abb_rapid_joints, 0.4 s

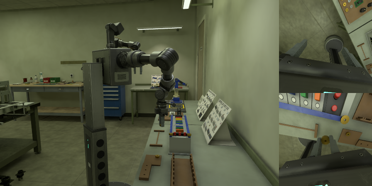R joints -7 94 -46 135 -44 -31 -43, 184 -470 179, 0 1 -100, -29 -96 -1, 24. L joints 131 40 -130 101 -73 28 144, 520 361 478, 0 0 -100, 0 -100 0, 110. Torso joints 927. Base. Camera -685 -1577 605, 53 84 -15, 84 -53 -2
T_ROB_R: MoveAbsJ [-6.8,93.5,-46.0,134.8,-44.4,-30.9,-43.0], vmax, fine, tool0;
T_ROB_R: g_MoveTo 24.3;
T_ROB_L: MoveAbsJ [131.4,39.9,-130.4,100.7,-73.3,27.9,143.8], vmax, fine, tool0;
T_ROB_L: g_MoveTo 110.0;
Set_torso [927.1];
Set_base [0.0,0.0,0.0];

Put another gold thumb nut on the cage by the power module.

T_ROB_R: MoveAbsJ [16.1,73.3,-41.1,132.6,-83.0,-28.3,-45.3], vmax, fine, tool0;
T_ROB_R: g_MoveTo 0.2;
T_ROB_L: MoveAbsJ [131.4,40.0,-130.4,100.7,-73.3,27.9,143.7], vmax, fine, tool0;
